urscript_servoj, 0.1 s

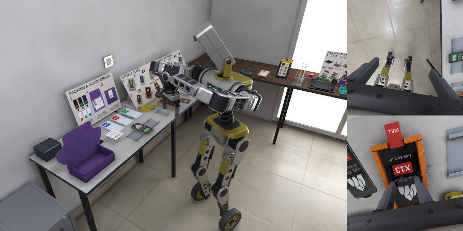R joints 94 49 121 98 93 56 98, 45 -604 53, 1 0 -100, 90 43 1, 40. L joints 110 13 -87 90 -70 97 -102, 403 -5 356, 0 0 -100, 0 -100 0, 110. Torso joints 467. Base. Camera 990 938 1021, -46 -71 -53, -84 54 0
servoj([1.6415, 0.8525, 2.1093, 1.7151, 1.6147, 0.9841, 1.7042]) # right
rq_move(163) # right
servoj([1.9195, 0.2298, -1.5244, 1.5648, -1.2297, 1.6940, -1.7765]) # left
rq_move(0) # left
set_torso([0.467])
set_base([0.000, 0.000, 0.0000])

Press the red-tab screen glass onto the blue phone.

servoj([1.6348, 0.8654, 2.1365, 1.7023, 1.6172, 0.9607, 1.7006]) # right
servoj([1.9232, 0.2286, -1.5218, 1.5614, -1.2266, 1.6981, -1.7775]) # left
set_torso([0.465])
set_base([0.000, 0.000, -0.0001])
